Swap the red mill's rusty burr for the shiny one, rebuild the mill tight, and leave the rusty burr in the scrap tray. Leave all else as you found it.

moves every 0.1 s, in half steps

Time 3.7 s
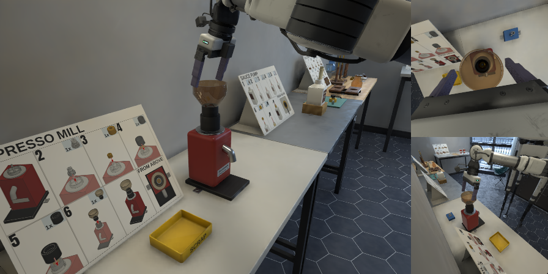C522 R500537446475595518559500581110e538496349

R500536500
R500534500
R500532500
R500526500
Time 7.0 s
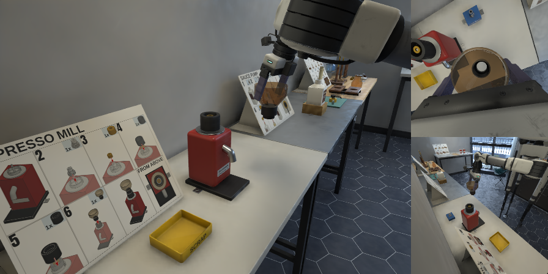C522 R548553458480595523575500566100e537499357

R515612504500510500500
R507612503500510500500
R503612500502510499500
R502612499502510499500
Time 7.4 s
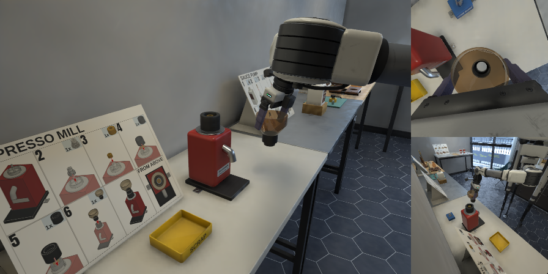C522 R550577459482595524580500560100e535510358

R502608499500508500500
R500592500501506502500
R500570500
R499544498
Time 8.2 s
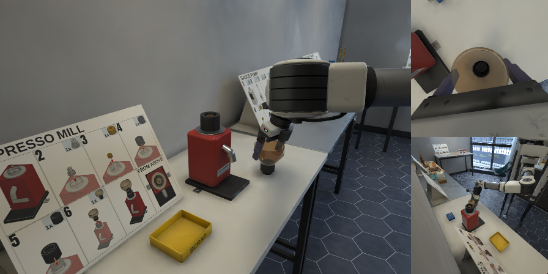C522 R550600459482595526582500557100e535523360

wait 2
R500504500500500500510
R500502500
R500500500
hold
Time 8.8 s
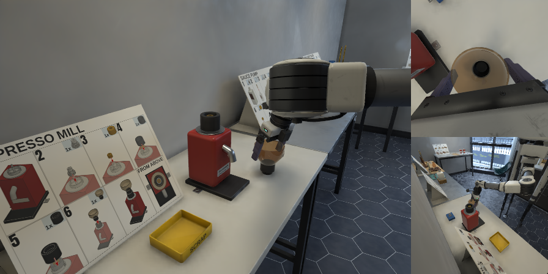C522 R550601459482595525582500557110e535523360

hold
hold
hold
R500478500
R500454500
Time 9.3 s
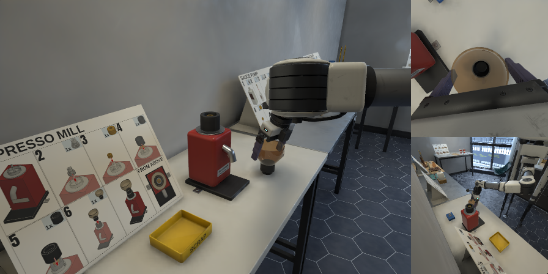C522 R550600459482595525582500557110e535522359

R499430498497506500500
R499418498494512499500
R500406500491522501500
R502404499487530502500
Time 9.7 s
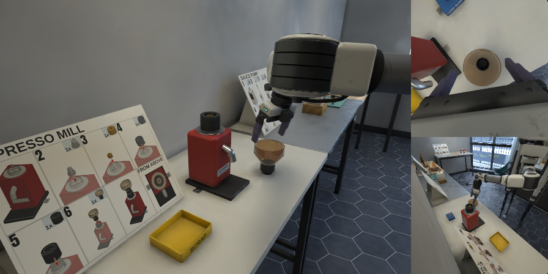C522 R550582459484596524587502549110e535512358

R500404497485534503500
R498408497487534502500
R487416495487534502500
R475428493487534499500
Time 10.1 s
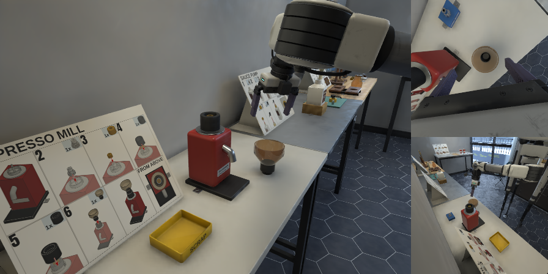C522 R549563458487598518596508526110e537502359

R465442488487536499500
R452452485487536499500
R441464483487534499500
R430474481489534498500
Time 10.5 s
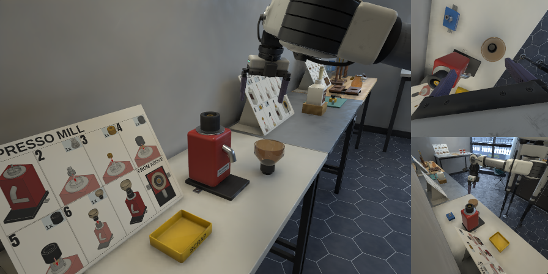C522 R540552455492599512600508499110e538498358

R421484478489536498500
R414490475489536498500
R410496473490536497500
R408500474490536497500
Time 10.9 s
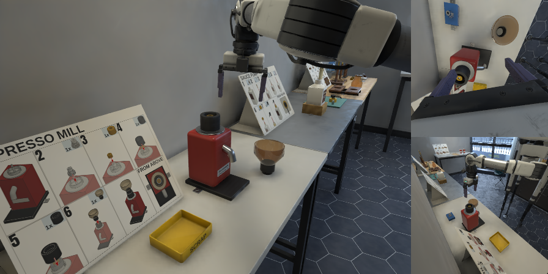C522 R522549450497600506596505473110e537500357

R408502474490534497500
R412504476492532499500
R432512480493526497500
R454522486496518498500
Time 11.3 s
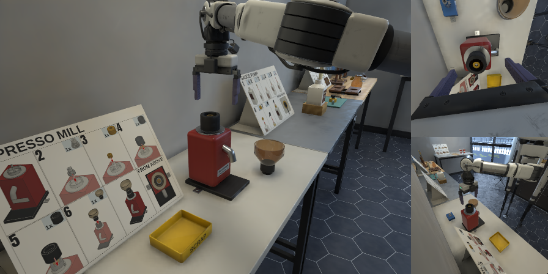C522 R504551445500600501588500452110e537502360

R477524495
R493518500
R500510500
R500504500500502500500
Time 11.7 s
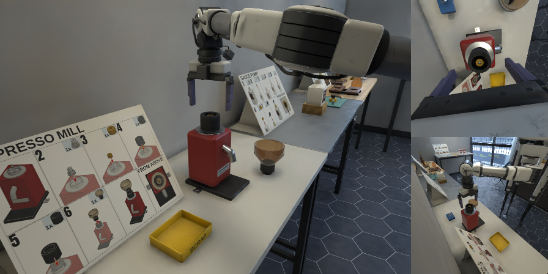C522 R501554444500600500586500449110e537504361

hold
hold
hold
R500516500500500500466
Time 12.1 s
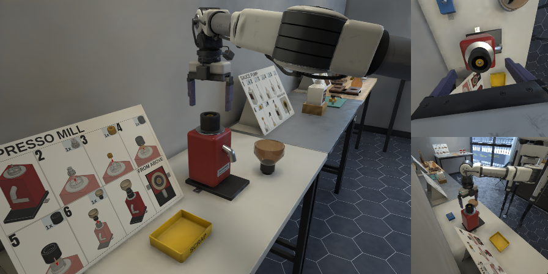C522 R501555444500600500585500448110e537505361

R500532500
R500540500
R501536502
R501534502
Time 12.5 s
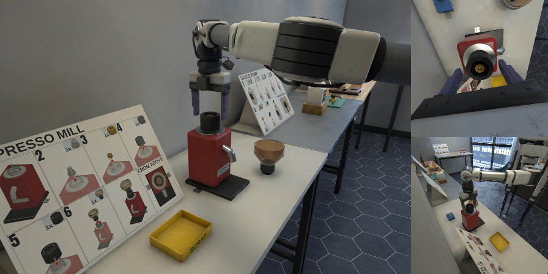C522 R501563444501600500585500448076e536508361

R500532500
R500526500
R500520500
R500510500
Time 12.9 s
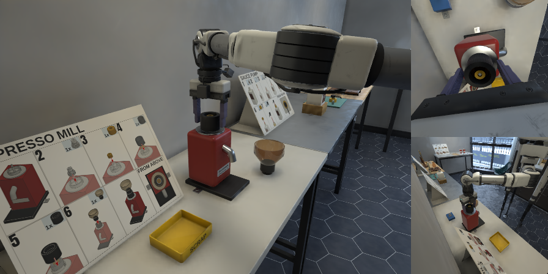C522 R501568444501600500585500448076e536511360

hold
hold
R500500500500500500460
R500500500500500500460
R500500500500500500460
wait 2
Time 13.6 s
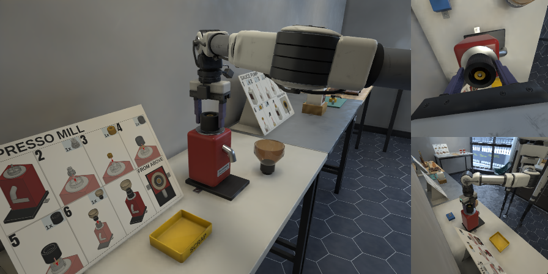C522 R501568444500600500585500448067e535511360

R500500500500500500460
R498500501500492500490
R498500501501458502490
R498500501500420503490
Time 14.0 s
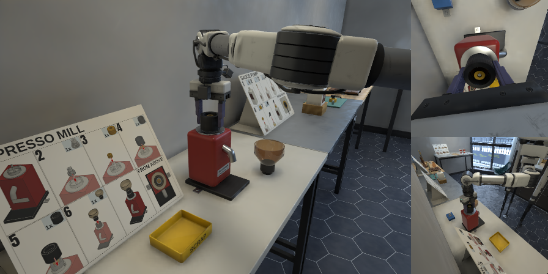C522 R502568444501600500588500452059e535511360

R498500501500400503500
R498500501501396502500e500498500
R498500501500394503500
R498500501500396503500
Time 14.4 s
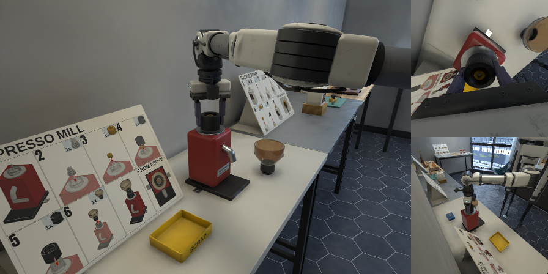C522 R502568444501600500595499530059e536510360

R498500501500396503500
R498500501500396503500
R498500501500396503500
R498500501500398503500
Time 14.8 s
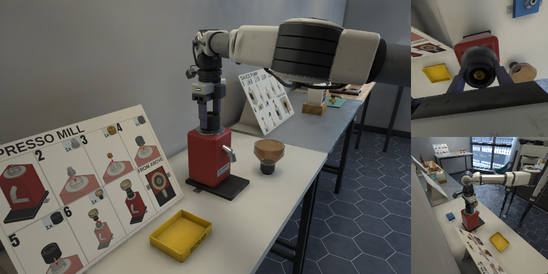C522 R502568444501600501549499587059e536508360

R497500500500398503500
R497500500498396504500
R497500500497396502500e501498502
R498500501498396501500
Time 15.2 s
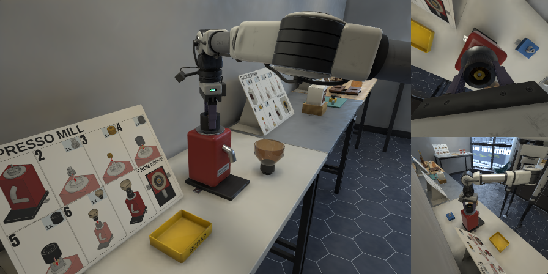C522 R502568444501600501486499599059e536507360

R498500501498396501500
R498500501498398501500
R498500501498398501500
R497500500498396501500
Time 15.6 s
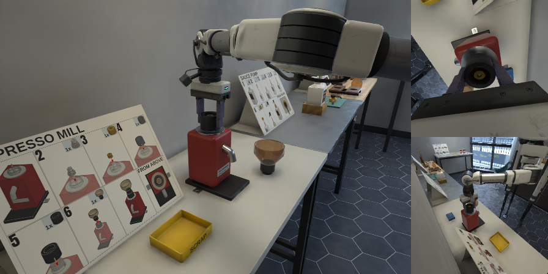C522 R502568444500600501423500563059e536505360

R498500501498396501500
R498500501498404501500
R498500501498438501500
hold
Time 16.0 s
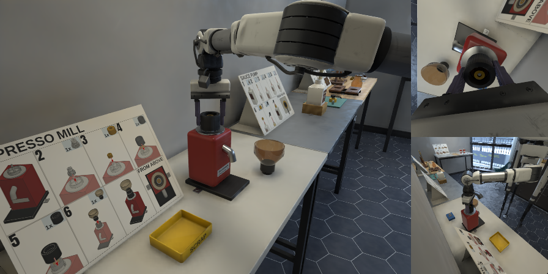C522 R502568444500600501400500495059e537503361

hold
hold
R498500501500500500513
hold
hold
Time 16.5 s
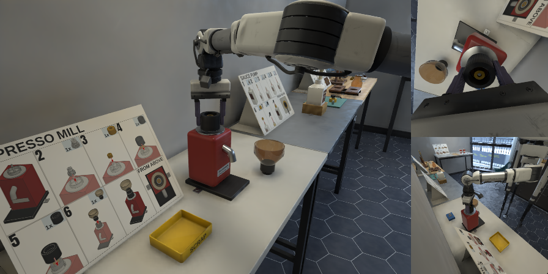C522 R501567445500600501400500493066e537503361

hold
hold
hold
R502500499499524498500
R500500500499564498500
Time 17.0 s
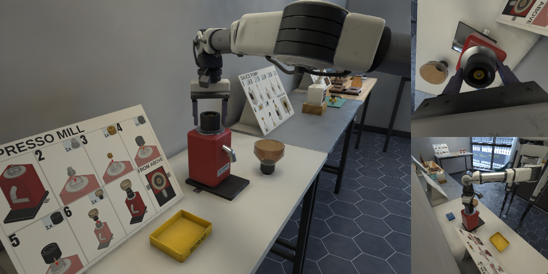C522 R501568444500600500400500500072e537503361

R500500500500596500500
R500500500500606500500
R500500500500606500500
R500500500500606500500
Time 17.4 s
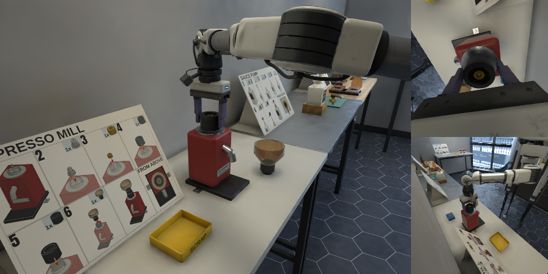C522 R501567444500600500419500559072e536505361

R500500500500608500500
R500500500500608500500
R500500500500608500500
R500500500499606498500
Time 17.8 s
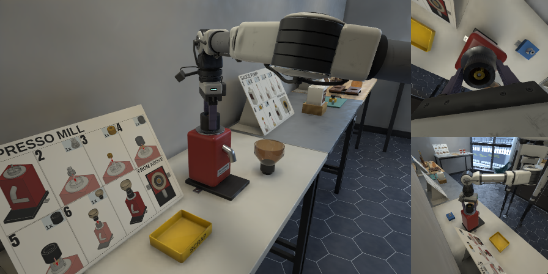C522 R501568445500600500494500600072e536507360

R500500500499606498500
R500500500500608500500
R500500500500608500500
R500500500500606500500
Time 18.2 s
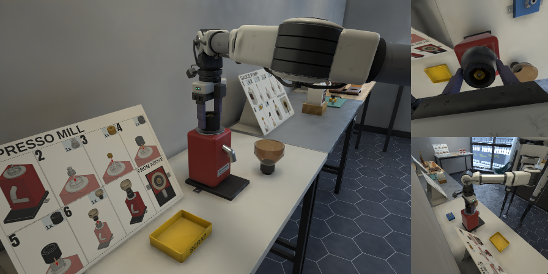C522 R501568444500600500558500581072e536509360

R500500500499606498500
R500500500499608498500
R500500500500608500500
R500500500500606500500
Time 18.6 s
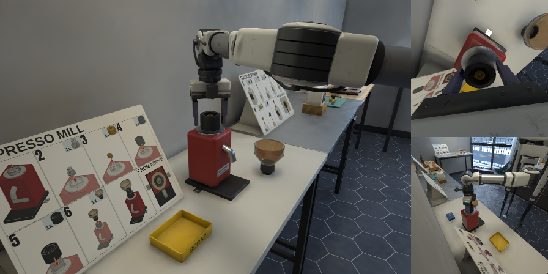C522 R501567444500600500600500507072e536510360

R500500500499606498500
R500500500499608498500
R500500500502608499500
R500500500500606500500
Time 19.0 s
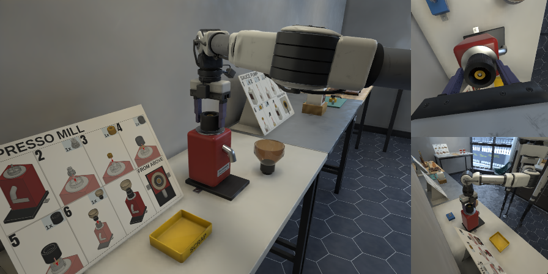C522 R501568444500600500582500442072e535511360

R500500500499606498500
R500500500499608498500
R500500500500608500500
R500500500500606500500
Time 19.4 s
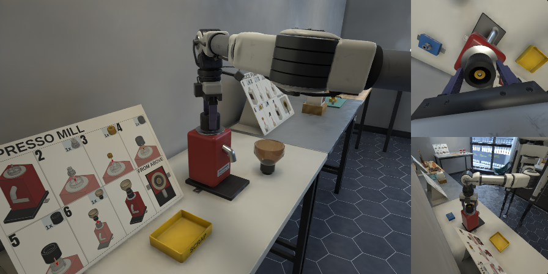C522 R501567444500600500517500402072e535512360

R500500500500606500500
R500500500499606498500
R500500500499584498500
R500500500500542500500
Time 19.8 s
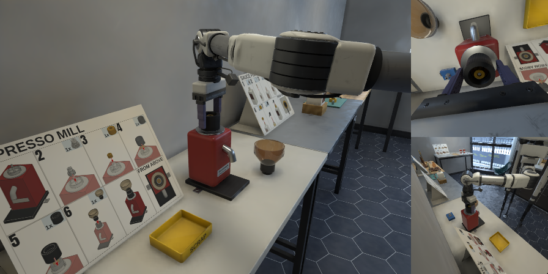C522 R501567444501600500440500420072e535513360

hold
hold
R500500500500500500500
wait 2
R500500500500500500460
R500500500500500500460
R500500500500500500460
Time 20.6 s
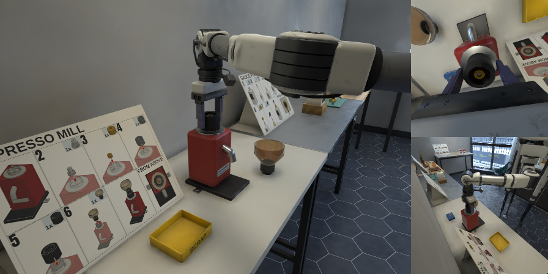C522 R501567444500600500436500423070e535513360

hold
R500500500500500500460
R500500500500500500490
R500500500500476500490
